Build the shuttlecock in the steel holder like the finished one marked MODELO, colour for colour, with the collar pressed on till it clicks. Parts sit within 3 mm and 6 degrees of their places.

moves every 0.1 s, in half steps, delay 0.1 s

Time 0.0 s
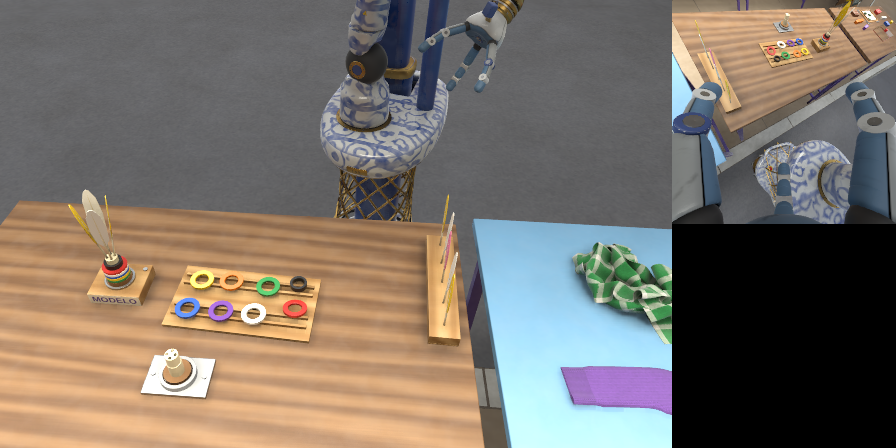C544 R561635506438562453445508583142t500418647i571541647m429541647e529581574

hold
R500494500
R500480500e500482500
R500462500e500464500
R500452500e500454500
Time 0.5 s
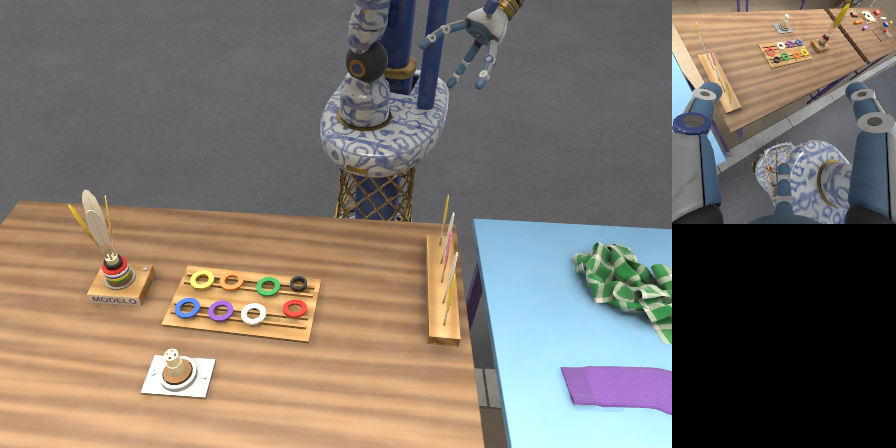C544 R561632506437562453445508583142t500418647i571541647m429541647e529580575

R500452500e500456500
R500456500e500456500
R500468500e502460499
hold
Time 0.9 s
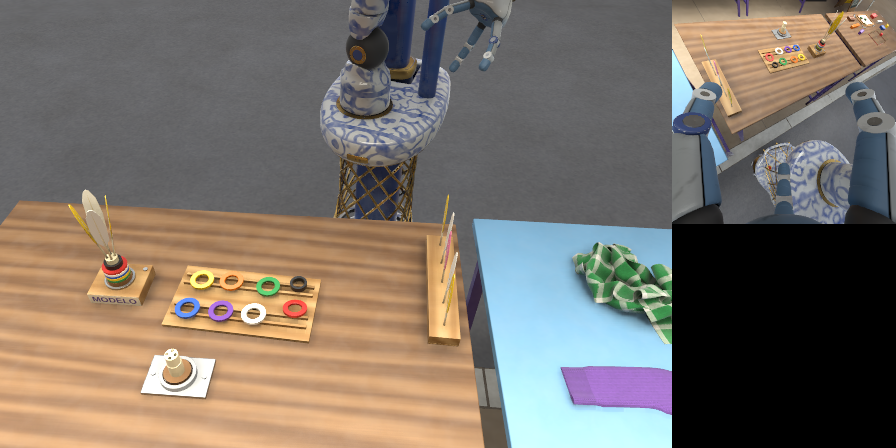C544 R561623506438562453445508583142t500418647i571541647m429541647e529570575

hold
hold
hold
hold
R497500500
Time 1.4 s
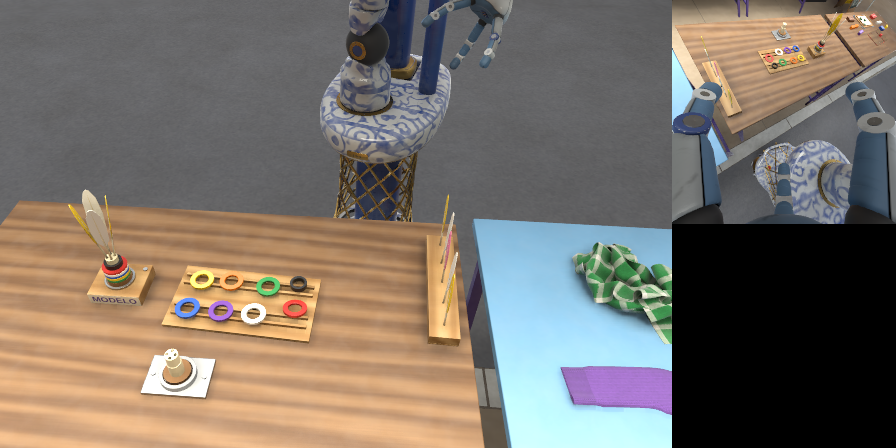C544 R561622506438562453445508583142t500418647i571541647m429541647e529568574

R496500498499502498500
R491502495498508494500
R486506488497516490500
R477508483496524485500
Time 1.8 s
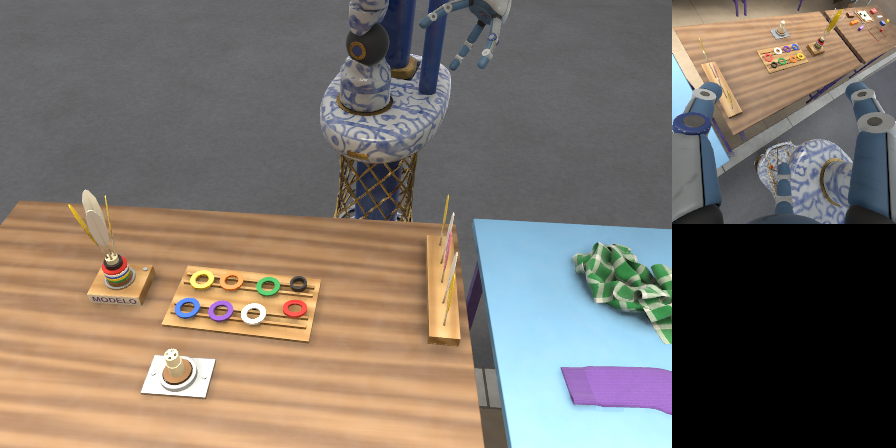C544 R559622506438563454448510585142t500418647i571541647m429541647e529567574

R470512478492534481500
R463512475490540477500
R455516472488548474500
R448516469485556471500
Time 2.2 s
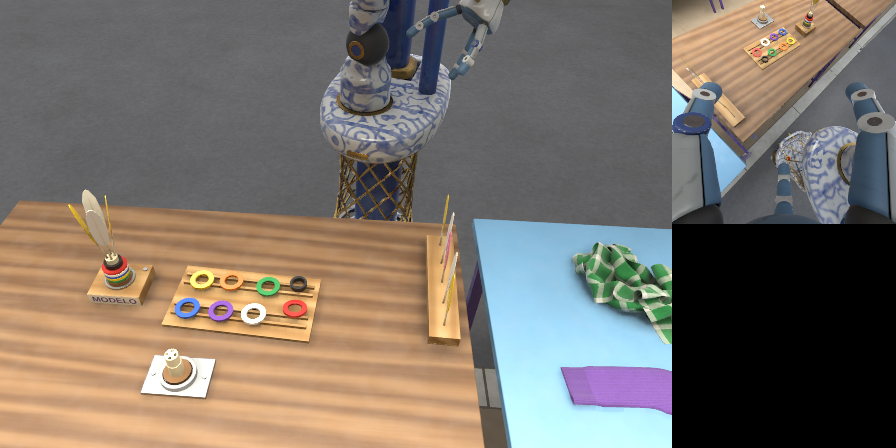C544 R553625501437570467474521594142t500418647i571541647m429541647e529568573

R443516466483562468500
R436516463480568468500
R429516464477574467500e485500481
R425514465474580467500e481500482
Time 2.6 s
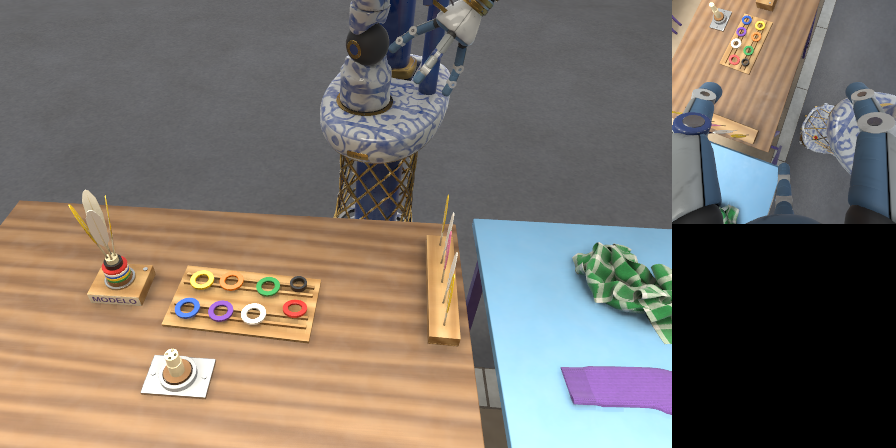C544 R539630494444582487529535589142t500418647i571541647m429541647e527568569

R416514464471590466500e478500482
R411512463471592466500e478500484
R411508467472588471500e477500487
R408502473472588474500e475502491
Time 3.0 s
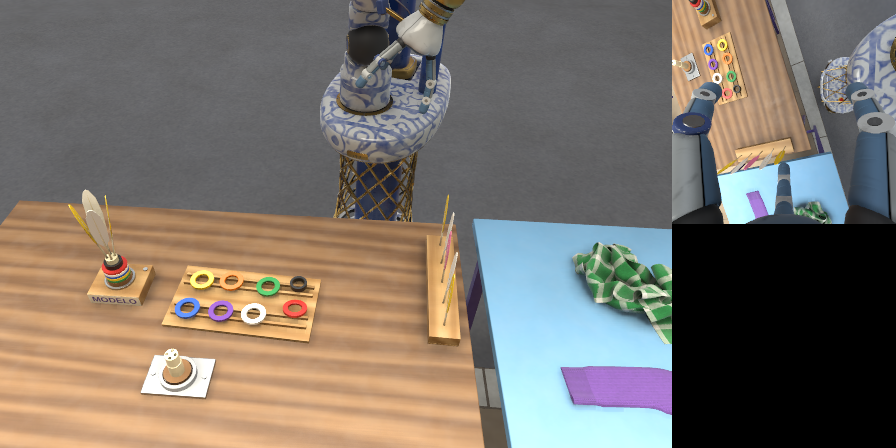C544 R524632488459591499578536551142t500418647i571541647m429541647e524568566

R405500475472590474500e474502492
R404498478473588475500e475502494
R407496481474584477500e475500497
R409494487477578480500e474500500
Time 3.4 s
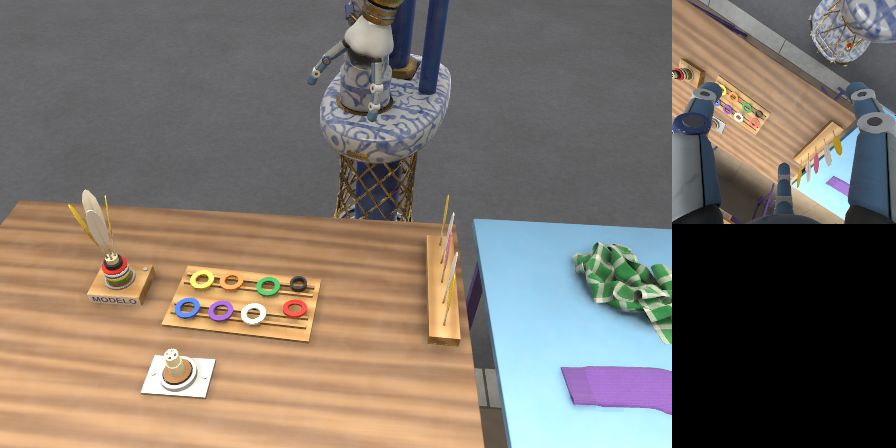C544 R505633483477597502596523486142t500418647i571541647m429541647e519568564

R413492492478572482500e477500503
R421490496481566485500e481502505
R428490498482560486500e482502506
R437490501484550489500e484500505
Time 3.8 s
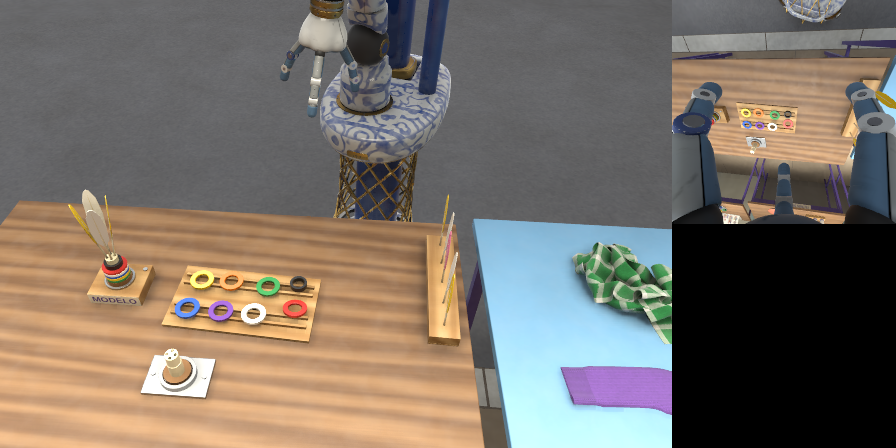C544 R488631481490599495578505437142t500418647i571541647m429541647e514568564

R446492502488542491500
R460494503489532493500
R471496502494522495500
R484496502496510498500
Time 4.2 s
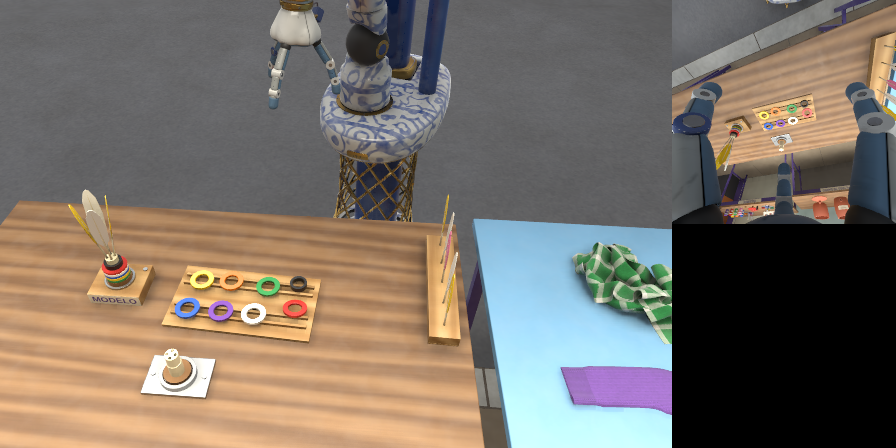C544 R478630482494599489557494418142t500418647i571541647m429541647e511568565

hold
R500500500500500500500
hold
hold
R499518498494504502500t500504500i497498500m503498500
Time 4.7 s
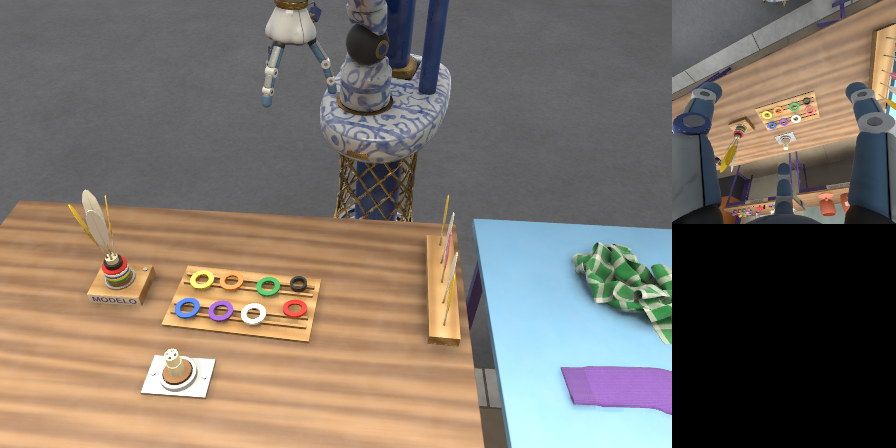C544 R476629482494599489554493416142t500418647i571541647m429541647e511568565

R498542494487510503500t500509500i492495500m508495500
R495572491477516503500t500512500i490494500m510494500
R493592485472520504500t500510500i491495500m509495500
R492604483468522505500t500508500i491495500m509495500
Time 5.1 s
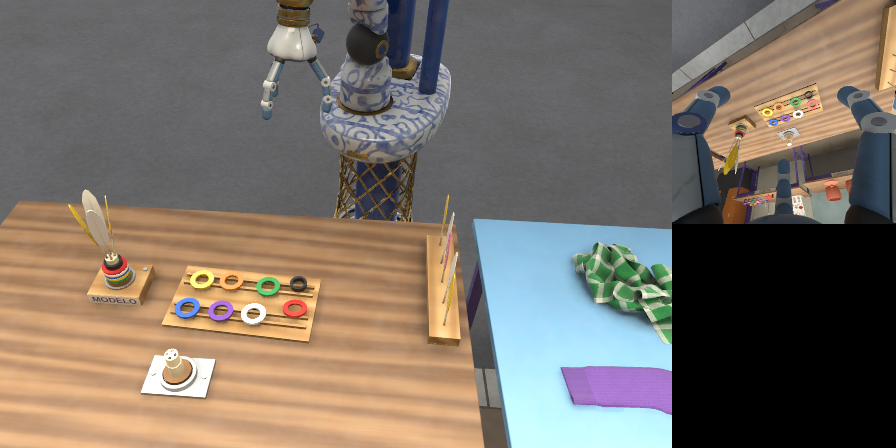C544 R476640480491597478548485413127t500428647i562535647m438536647e513568567

R492608483466522506500t500506500i491495500m509495500
R492606486466522506500t500505500i491495500m509495500
R492598486468522505500t500506500i491495500m509495500
R494578489475518504500t500507500i491495500m509495500
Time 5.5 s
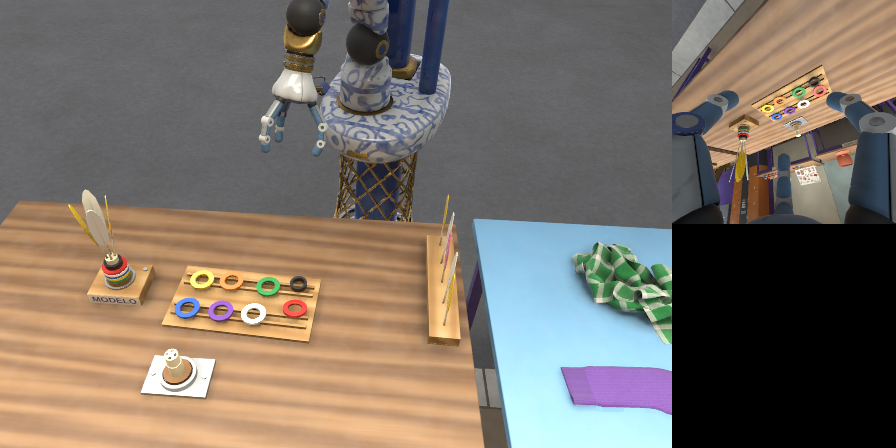C544 R474662476483590459534466412106t500437647i552530647m448530647e514568569

R497556492483512501500t500507500i491495500m509495500
R499532496488506501500t500508500i497498500m504498500
R500518497493504501500t500508500i496498500m504498500
Rt500504500i500500499m500500499
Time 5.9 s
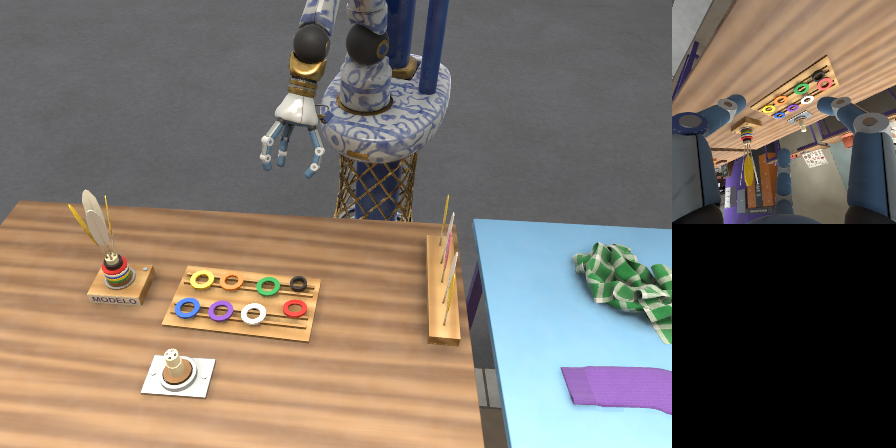C544 R473672474478584451528457414088t500445647i544525647m456525647e511568565

R500502500t500508499i483490497m517490497
Rt500499500i499499500m501499500
Rt500502500i499499500m501499500
Ri507504501m493504501
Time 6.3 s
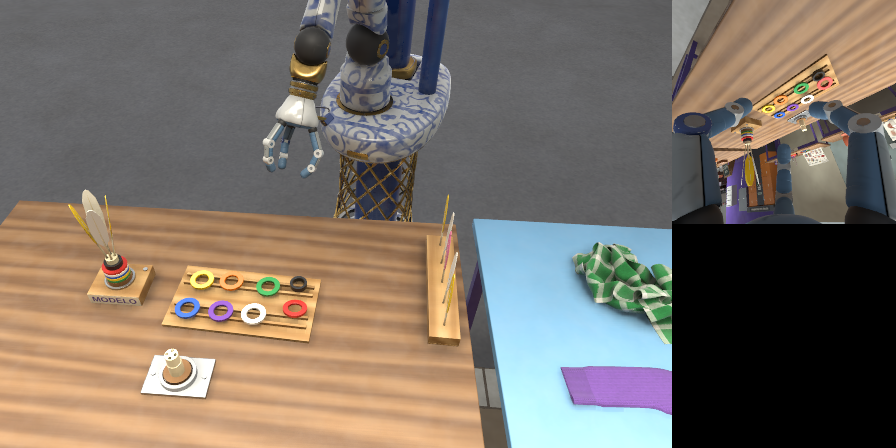C544 R473673474478584450527456414073t500451647i536521646m464521646e511569564

Rt500502500 B503498502
B510493506
B517488511
B524483515
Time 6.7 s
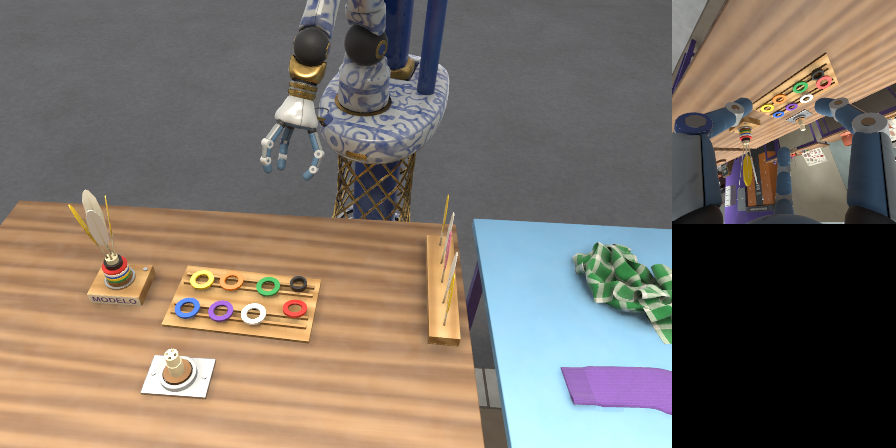C544 R472673472478584450528456415080t500452647i541524647m459524647e510569563

B530479519
B535475523
B539473526
B544470528
